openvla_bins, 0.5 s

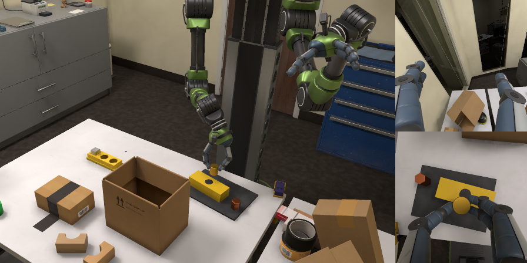R 67 133 1465, -19 97 13, -94 -22 27, 23, tips 0 -21 145, 12 20 147, -12 19 146. L 298 -156 909, -33 61 -72, -88 9 48, 126, tips 0 75 145, 12 -74 147, -12 -74 147. Camera 1719, 5 -85 -52

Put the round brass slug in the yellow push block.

38 110 147 127 131 131 18 128 128 128 128 128 128 128 128 128 128 128 128 128 128 128 255 128 128 128 128 128 128 128 128 128
